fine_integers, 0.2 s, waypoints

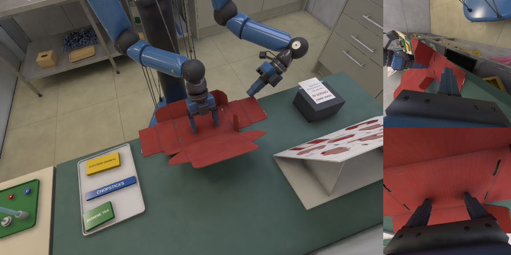R 497 15 839, 36 0 -93, 1 100 0, 79. L 430 238 860, 9 -77 -63, 10 64 -77, 0. Base. Camera 931 -118 1514, -55 10 -83, 32 94 -10
49677,1451,83876,95,27736,-14,7897,42956,23810,85995,867,27266,-12881,0,0,0,0

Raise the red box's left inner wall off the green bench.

49498,1312,82362,74,27891,-49,7972,42325,28380,84553,1503,27358,-11232,0,21,2,0
